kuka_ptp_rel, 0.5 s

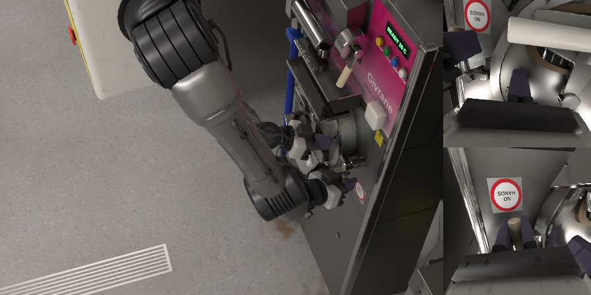R joints 22 17 -86 44 -82 -49 142, 466 -165 842, 94 16 -29, -21 97 -12, 17. L joints 11 -5 -53 43 -109 -34 130, 453 -58 886, 92 -28 -29, 29 96 0, 0. Torso joints 653. Base. Camera -103 -840 2049, 20 59 -78, 93 -36 -3

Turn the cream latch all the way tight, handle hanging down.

R: PTP_REL {A1 0.04, A2 0.21, A3 0.22, A4 0.33, A5 0.33, A6 0.16, A7 -0.65}
R: GRIP(43.4)
L: PTP_REL {A1 0.23, A2 -0.23, A3 -0.09, A4 -0.41, A5 -0.08, A6 -0.10, A7 0.23}
